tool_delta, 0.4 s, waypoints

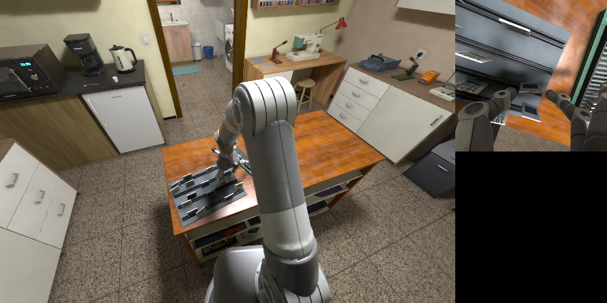R 6 756 538, 5 100 4, 70 -6 71, 57, tips 0 -41 176, 30 125 157, 0 39 178, -30 125 157. Camera 832, 0 73 68, 100 0 0

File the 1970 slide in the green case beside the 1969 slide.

R500500516500500500501t500500500i500500500m500500500r500500500
